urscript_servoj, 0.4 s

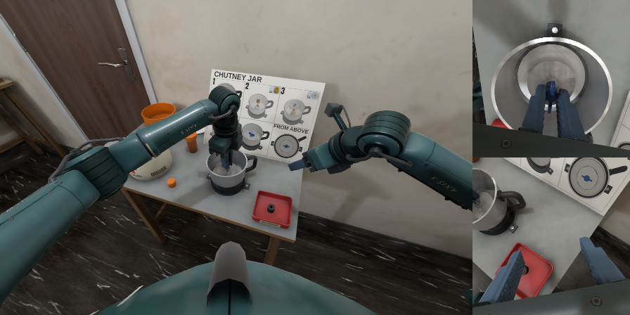R joints 44 57 -44 128 -124 77 30, 459 -194 171, 52 26 -81, 46 -89 1, 70. L joints 69 7 -67 68 -118 99 116, 530 16 102, 1 0 -100, 88 -47 1, 15. Torso joints 398. Base. Head -1 44. Camera 111 -2 529, 72 -2 -70, -3 -100 0
servoj([0.7679, 1.0005, -0.7621, 2.2329, -2.1611, 1.3496, 0.5294]) # right
rq_move(93) # right
servoj([1.2034, 0.1233, -1.1750, 1.1942, -2.0520, 1.7334, 2.0324]) # left
rq_move(221) # left
set_torso([0.398])
set_base([0.000, 0.000, 0.0000])
set_head([-0.0251, 0.7729])

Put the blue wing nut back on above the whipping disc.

servoj([1.1934, 0.1223, -1.1816, 1.1849, -2.0591, 1.7181, 2.0264]) # left
rq_move(255) # left
set_head([-0.0268, 0.7717])
